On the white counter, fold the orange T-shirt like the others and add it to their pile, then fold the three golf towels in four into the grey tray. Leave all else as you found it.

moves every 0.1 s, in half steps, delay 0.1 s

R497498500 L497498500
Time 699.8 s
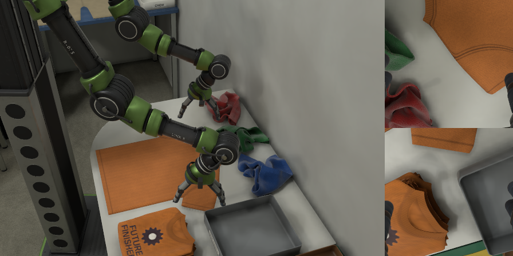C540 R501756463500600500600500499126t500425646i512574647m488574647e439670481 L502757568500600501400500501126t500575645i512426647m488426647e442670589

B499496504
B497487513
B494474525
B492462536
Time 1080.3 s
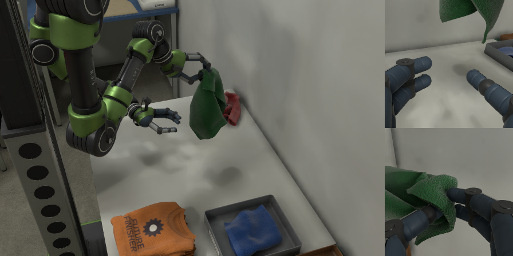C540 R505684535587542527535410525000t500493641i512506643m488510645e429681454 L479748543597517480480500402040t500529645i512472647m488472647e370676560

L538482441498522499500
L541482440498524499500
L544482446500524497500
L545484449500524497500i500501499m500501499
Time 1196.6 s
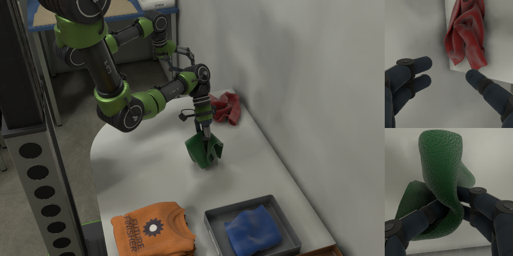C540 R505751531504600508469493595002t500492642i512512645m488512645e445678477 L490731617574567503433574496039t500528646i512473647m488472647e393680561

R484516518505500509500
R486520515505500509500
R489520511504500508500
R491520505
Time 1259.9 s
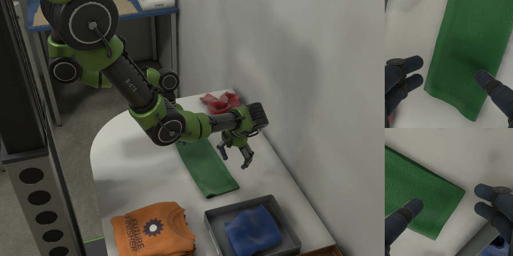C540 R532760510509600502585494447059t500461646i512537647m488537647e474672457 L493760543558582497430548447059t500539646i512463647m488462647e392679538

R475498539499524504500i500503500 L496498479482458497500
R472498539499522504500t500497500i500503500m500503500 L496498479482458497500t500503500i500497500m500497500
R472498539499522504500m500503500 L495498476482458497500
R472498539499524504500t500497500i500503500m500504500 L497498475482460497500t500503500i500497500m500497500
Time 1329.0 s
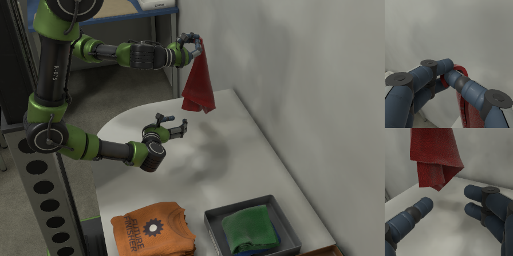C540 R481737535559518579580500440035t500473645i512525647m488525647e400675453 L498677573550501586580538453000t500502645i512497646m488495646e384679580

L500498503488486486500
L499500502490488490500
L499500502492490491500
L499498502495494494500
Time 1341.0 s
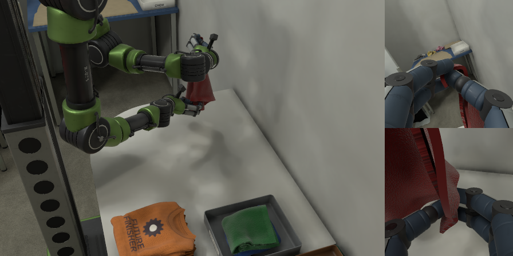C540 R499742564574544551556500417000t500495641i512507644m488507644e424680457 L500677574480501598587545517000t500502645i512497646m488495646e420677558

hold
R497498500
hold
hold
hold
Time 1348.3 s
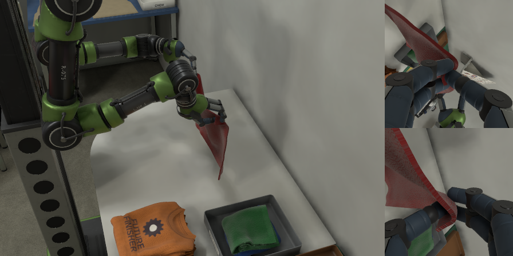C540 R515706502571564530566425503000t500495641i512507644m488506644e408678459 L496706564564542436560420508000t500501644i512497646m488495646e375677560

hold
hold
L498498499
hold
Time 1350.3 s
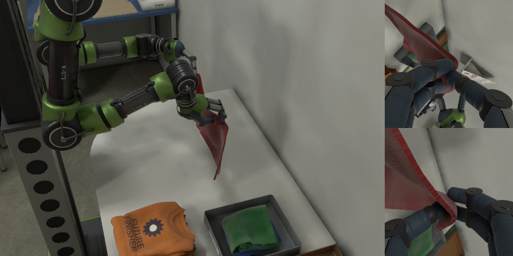C540 R515706502571564530566425503000t500495641i512507644m488506644e408678459 L496706564564542436560420508000t500501644i512497646m488495646e374677560

hold
hold
hold
hold
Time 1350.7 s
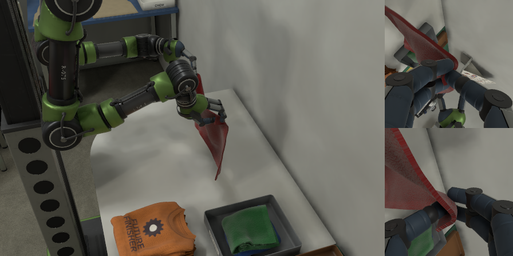C540 R515706502571564530566425503000t500495641i512507644m488506644e408678459 L496706564564542436560420508000t500501644i512497646m488495646e374677560

R496500499 L496502499
R492504497 L491504498
R485508493 L484508495
R479512491 L478512493
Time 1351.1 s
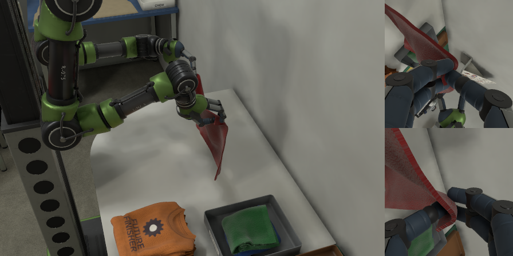C540 R515706502571564530566425503000t500495641i512507644m488506644e408678459 L496706564564542436560420508000t500501644i512497646m488495646e374677560

R471516488 L472518491
R467522487 L467522490
R465528486 L465526490
R467530487 L465530490
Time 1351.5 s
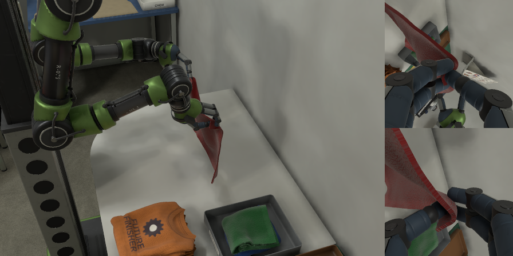C540 R511709500571564530566425503000t500495641i512507644m488506644e403676457 L491709562564542436560420508000t500501644i512497646m488495646e372676558

R471532488 L469532491
R476534489 L475534493
R485534493499500502500 L485536496
R494534498 L494536498500500503500
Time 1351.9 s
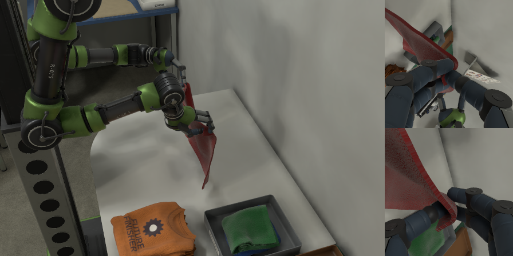C540 R506715498571564530566425503000t500495641i512507644m488506644e397674456 L486715561565542436560420508000t500501644i512497646m488495646e369675556

R503534502499500504500 L506534502499500504500
R512534504 L512534504500498507500
R516532505499500504500 L518532506500498507500
R520530507499500504500 L520530507501498506500
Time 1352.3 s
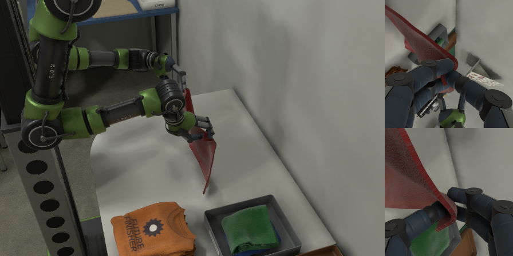C540 R507721498570565530568426503000t500495641i512507644m488506644e397674456 L487721561564543436561422508000t500501644i512497646m488495646e371676557

R522528507498500506500 L522528507501498506500
R525526510 L524526508501498506500
R528524509499500504500 L530522510502498507500
R533522510499500504500 L531522512502498507500
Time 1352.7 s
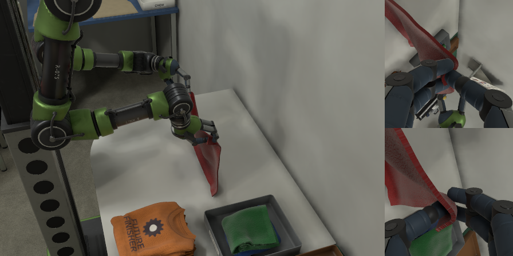C540 R510725499568567530569428504000t500495641i512507644m488506644e402676457 L490725563563545437563423508000t500501644i512497646m488496646e374677560

R536520512498500506500 L536520512502498507500
R539520512 L536522512501498506500
R539522512496498505500 L537522511501498506500
R536524512498498506500 L536524512501498506500
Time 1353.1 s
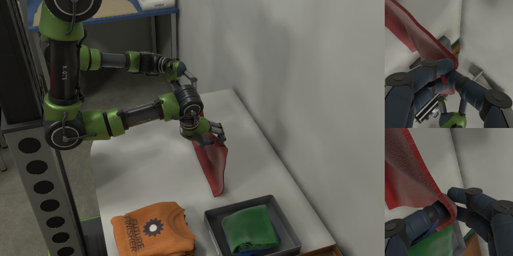C540 R517729502566569529572430504000t500495641i512507644m488506644e409678460 L497729565562548438566426508000t500501644i512497646m488496646e380679563

R534526511497500508500 L536526512501496506500
R534528511497500508500 L534528511501496506500
R534530511495500509500 L533530510
R534530511497500510500 L534532511501498506500
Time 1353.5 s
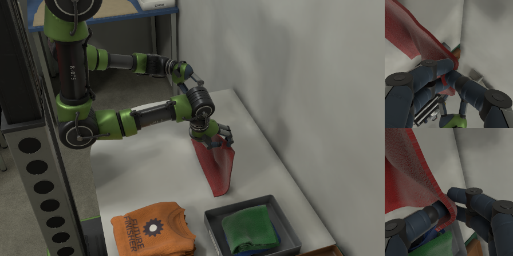C540 R523734503563573528574433506000t500495641i512507644m488506644e418680462 L503734567561551439569428509000t500501644i512497646m488496646e386680566

R534532511497500510500 L534532511501498506500
R534532511497500510500 L534534511501498506500
R534534511497500510500 L533534510501498506500
R534532511497498510500 L531534512501498506500
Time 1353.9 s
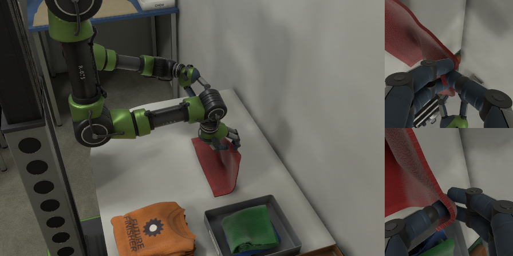C540 R529740505558577527578438507000t500495641i512507644m488506644e427681465 L509740568560552440571430509000t500501644i512497646m488496646e393681570

R533534510497498510500 L531534512501496506500
R533534510495500509500 L534534511501496506500
R533534510495500509500 L533534510501496506500
R531532512495500509500 L533534510501498506500
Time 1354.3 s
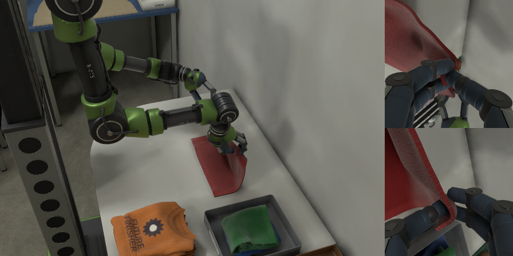C540 R534745507554580526581442508000t500495641i512507644m488506644e436680468 L514745570560554441572432510000t500501644i512497646m488496646e401681573

R530530510497500510500 L530532510501498506500
R528530509497500510500 L527530511501498506500
R524528508498500509500 L524528508501498506500
R522524507497498508500 L521526506501498506500
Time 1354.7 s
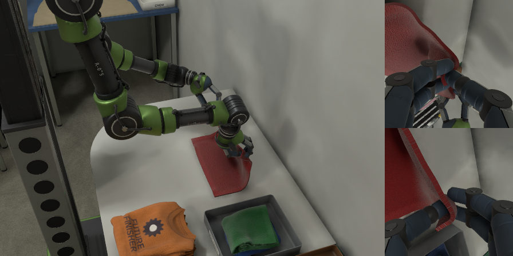C540 R540751509549584524585448509000t500495641i512507644m488506644e445679471 L520751572558556442574434511000t500501644i512497646m488496646e409680577

R518520506498498506500 L518520506502498504500
R515516504499500504500 L515518504502498504500
R510512503499500504500 L510512503
R506508502 L506508502
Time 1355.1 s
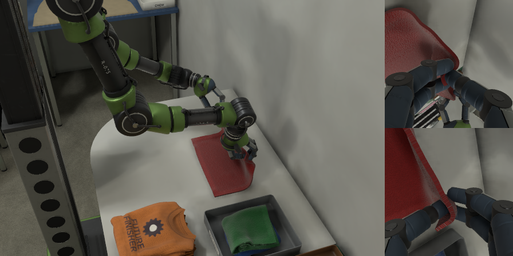C540 R543755510546586523586451510000t500495641i512507644m488506644e452678473 L523755573558558443576436511000t500501644i512497646m488496646e415679579

hold
hold
hold
hold
R497498498 L497498498
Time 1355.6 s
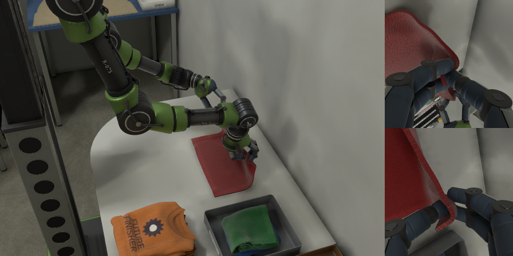C540 R544756510545586523587452511000t500495641i512507644m488506644e454677474 L524756573557559443576436511000t500501644i512497646m488496646e417678580

R494498498
R491500495501500498500 L492498497
R486500495 L488498496503500500500
R482498491501500496500 L484500495
R476498489 L480498493504500498500
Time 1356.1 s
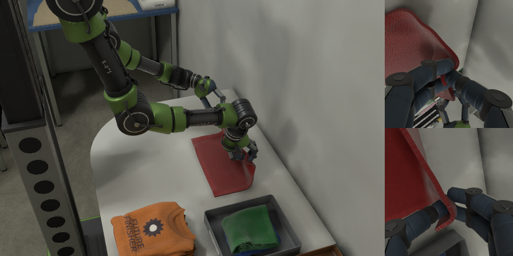C540 R543756510545586523587451510000t500495641i512507644m488506644e453678473 L524756573557559443576436511000t500501644i512497646m488496646e416678579

R471500488501500496500 L479498491504500498500t500472480
R471500488501500496500 L476500489506500499500
R470502487501500496500 L475500490506500499500
R470502487501500496500 L473500489506500499500
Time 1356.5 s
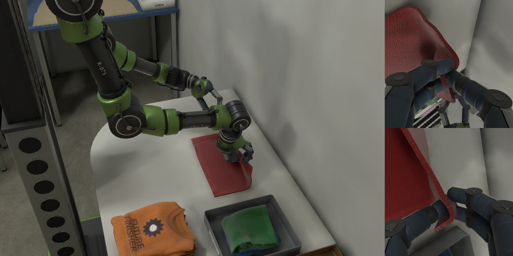C540 R539756508547585524586449510000t500495641i512507644m488506644e447679472 L520756572558560444576435509000t500501644i512497646m488496646e412679577

R468504486502500494500 L471504488506500499500
R468506486502500494500 L471504488507502498500
R467510487502500494500 L470510487507502498500
R465516486502500494500 L469514488508502496500
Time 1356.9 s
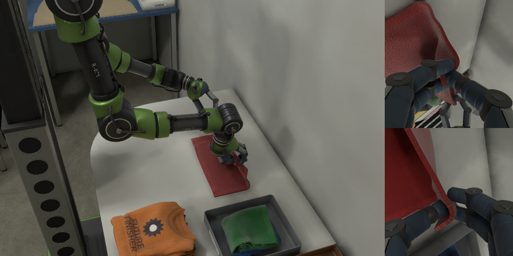C540 R534757506550583524584447510000t500495641i512507644m488506644e441680470 L516757570558561446575435507000t500501644i512497646m488495646e407680575

R467522484502500494500 L467520487507502498500
R467526484502502494500 L467522487507502498500
R468526486502502494500 L469524488507504498500
R470526487502500494500 L469526488510504497500
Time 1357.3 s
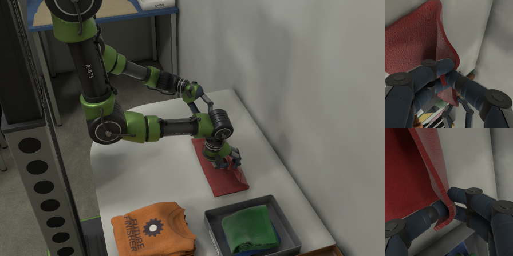C540 R530759504552582525583444509000t500495641i512507644m488506644e435681468 L512759568558562448575433503000t500501644i512497646m488495646e404680574

R470526487502500494500 L471524488
R471526488502500494500 L473524489507502498500
R473526489502500494500 L475524490507502498500
R475526490 L476524492507502498500
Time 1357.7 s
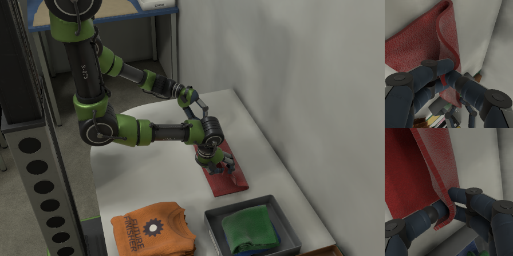C540 R524764502555579526580441508000t500495641i512507644m488506644e430681466 L506764566558564450574432499000t500501644i512497646m488495646e402681573

R477526490501500496500 L479524491507502498500
R477526490501500496500 L479524491507502498500
R479526491502500494500 L483524492507502498500
R482524494 L482524494505502496500
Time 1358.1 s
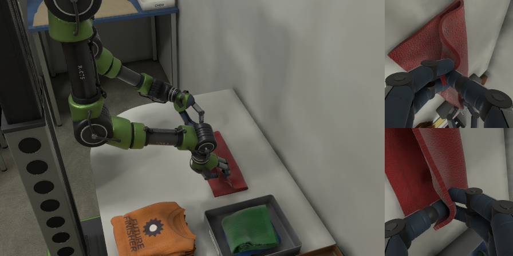C540 R521768500557578526579439508000t500495641i512507644m488506644e426681465 L503768565558565451573431496000t500501644i512497646m488495646e402681573

R484524495502500497500 L486524495505502496500
R486524495501500496500 L486524495507502498500
R488522496501500496500 L490520497
R490522497501500496500 L490518497506502499500
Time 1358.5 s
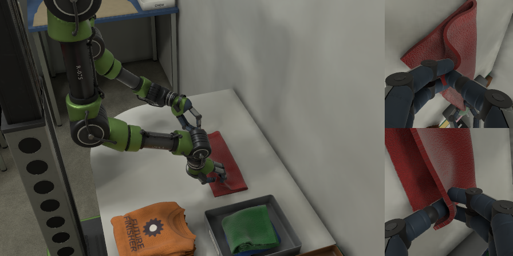C540 R518773499559576527577437507000t500495641i512507644m488506644e425681465 L500773564559566453571430492000t500501644i512497646m488495646e404680574

R491518498 L491516498
R493514500502500497500 L494514498503502500500
R496510499 L496510499503502500500
L498506499
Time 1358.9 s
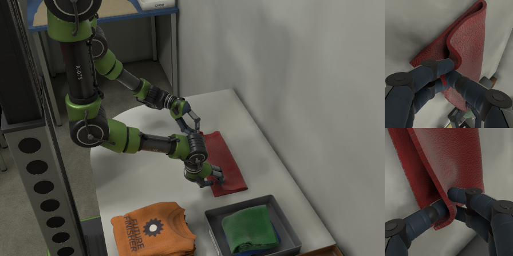C540 R517776499561575527576436507000t500495641i512507644m488506644e424681465 L499775564559566454571430490000t500501644i512497646m488495646e407680575

hold
hold
hold
R498500499 L493500500
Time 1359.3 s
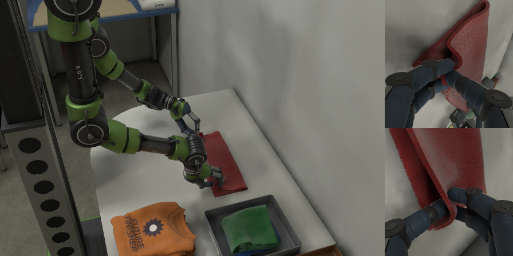C540 R517777499561574528576435506000t500495641i512507644m488506644e424681465 L499776564558567454571430489000t500501644i512497646m488495646e408680576

R498502499 L490500500
R500502497 L487502497
L488500499
R500500497 L488500499
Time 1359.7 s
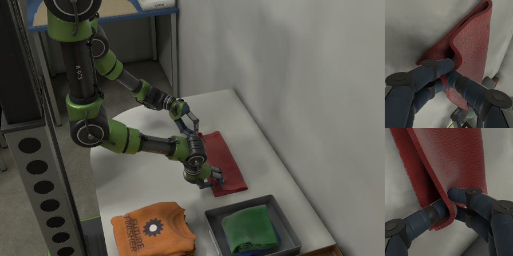C540 R517778499561574528576435506000t500495641i512507644m488506644e425681465 L498777564558567454571430489000t500501644i512497646m488495646e407680575

L491500498
R498500499 L491500498
Rt500519488i500484492m500484492 Li500522487
Rt500516491i500486494m500487494 Lt500480487i500516491m500517490
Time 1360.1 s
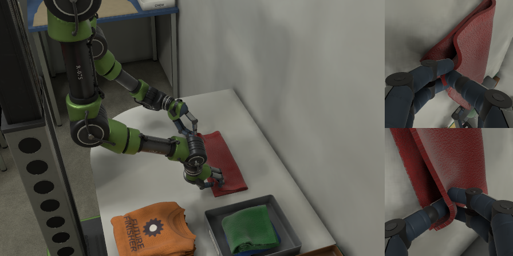C540 R517778499561574528576435506000t500495641i512507644m488506644e425681465 L497777564558567454571430489000t500501644i512497646m488495646e406680575

Rt500514493i500488495m500488495 Lt500497496i500503497m500504496
Rt500513494i500489496m500490496 Lt500509501i500494501m500495500
Rt500512494i500490496m500491496 Lt500511502i500492501m500494501
Rt500510496i500492497m500492497 Lt500512503i500490502m500493502
Rt500508496i500493497m500493497 Lt500512503i500489503m500494501
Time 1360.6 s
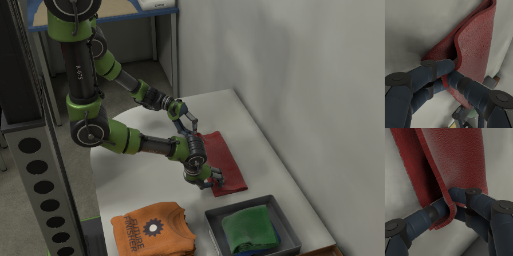C540 R517778499561574528576435506000t500495642i512507644m488506644e425681465 L496777564558567454571430489000t500504643i512497645m488492646e406680575

Rt500506497i500494498m500494498 Li500493501m500498500
Rt500505498i500495498m500495498 Lt500503500m500497500
Rt500502499i500497499m500498499 Lt500500499i500499500m500499500
Rt500496502i500502501m500503501 L497498500
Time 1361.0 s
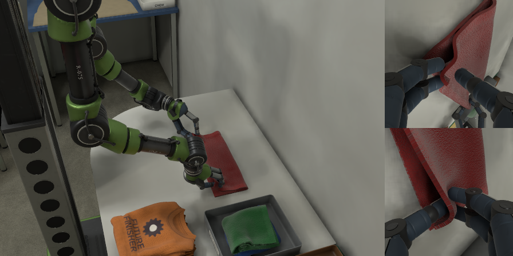C540 R517778499561574528576435506000t500495642i512507645m488506645e425681465 L496777564558567454571430489011t500516646i512486647m488488647e406680575

Rt500491503i500505502m500506502 Lt500499500i500501500
Rt500491503i500505501m500506501
Ri500504501
Rt500495501i500505501m500505501 Lt500502500i500497500m500497500
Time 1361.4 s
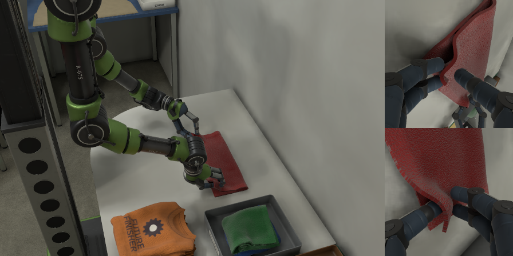C540 R517778499561574528576435506004t500489644i512510646m488510646e425681465 L496777564558567454571430489012t500515645i512486647m488487647e406680575

R498498499i500504500 Li500497500
Rm500502500 L497498500t500502500
hold
Rt500497500i500503500m500503500 Lt500504500i500497500m500497500
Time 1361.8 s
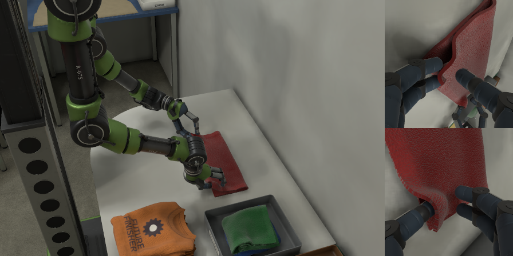C540 R517778498561574528576435506016t500483646i512516646m488516647e425681465 L496777564558567454571430489016t500517646i512484647m488484647e406680575

R496498499 L497498500t500503500
hold
R494496498 L495496504
R492496497 L491496505
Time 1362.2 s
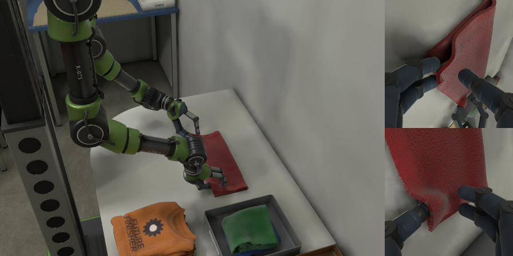C540 R517778498561574528576435506021t500480646i512518646m488518647e424681465 L496777564558567454571430489021t500520646i512481647m488482647e405680575

R486494495 L487494507
R482492494 L484492511
R478488493 L480488513
R475484493 L477486513
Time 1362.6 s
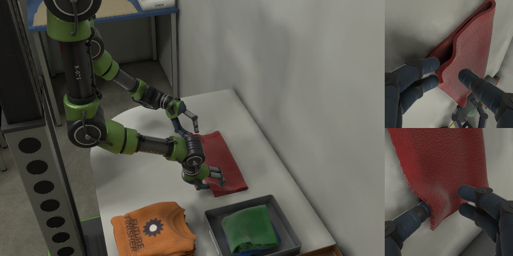C540 R515777498561574528576435506021t500480646i512519646m488519647e422680464 L495776565558567454571430489022t500520646i512481647m488481647e403680574

R472482494 L476482515
R474478495t500497500i500503500m500503500 L476480515t500503500i500498500m500497500
R475476493 L475476513
R476472495t500497500i500503500m500504500 L476472512t500503500i500497500m500497500
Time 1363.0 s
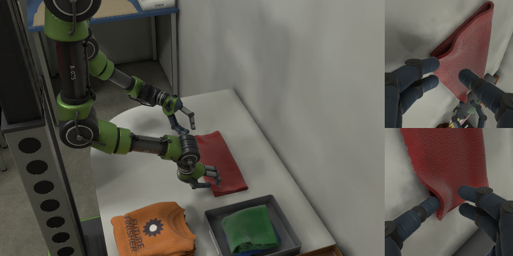C540 R511774497561574528576435506023t500479646i512519646m488519647e417680463 L491773568558567454571430489023t500520646i512481647m488481647e398681572

R477466497t500497500i500503500m500503500 L477468510t500503500i500497500m500497500
R478460499t500497500i500504500m500503500 L478464509t500503500i500496500m500497500
R479458501t500497500m500503500 L480462507t500503500i500496500m500496500
R482458501 L481462505
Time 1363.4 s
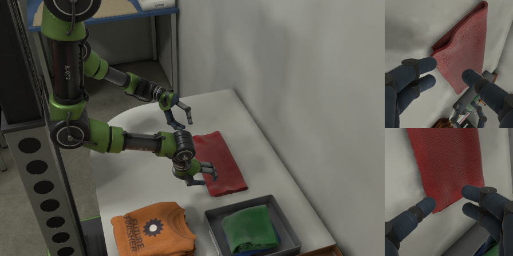C540 R508769496561574528576435506031t500476646i512523647m488523647e412679461 L487769570558567454571430489030t500524646i512477647m488477647e391680568

R486470502 L485472503
R493482500
hold
hold
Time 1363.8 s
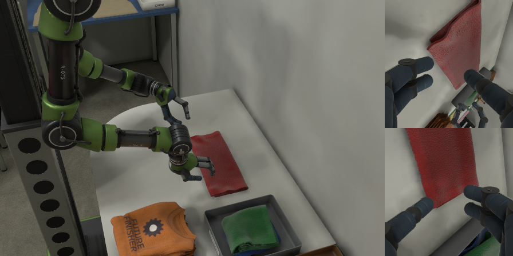C540 R505764497561574528576435506034t500474646i512525647m488525647e408678460 L485764570558567454571430489035t500526646i512474647m488474647e386680565

hold
hold
hold
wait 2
R500500500
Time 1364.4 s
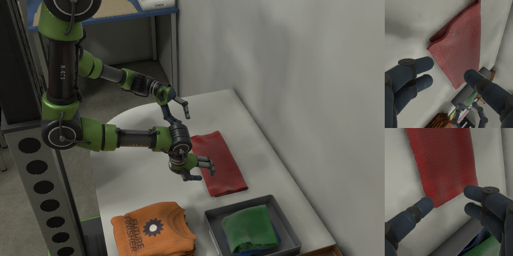C540 R505764497561574528576435506034t500474646i512525647m488525647e408678460 L485764570558567454571430489035t500526646i512474647m488474647e386680565

hold
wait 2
R502498501500502500500i500501500 L497498500501500498500t500501500
R505494504500504503500t500499500i500502500m500502500 L497496500504502498500t500502500i500499500m500499500
R508490509502508507500 L496492502507502498500
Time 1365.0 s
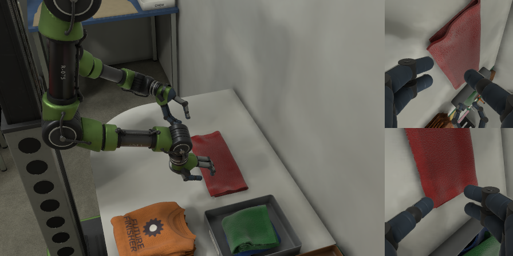C540 R506764497561574528576435506035t500474646i512526647m488525647e408678460 L485764571559567454571430489035t500527646i512474647m488474647e386680565

R513486515504514511500t500497500i500502500m500503500 L495488504511504499500t500502500i500498500m500498500
R519482522505518514500 L494484505514504498500
R524480528507522518500t500497500i500503500m500503500 L492482507517506498500t500503500i500497500m500497500
R524476534506526522500 L492480507520506497500
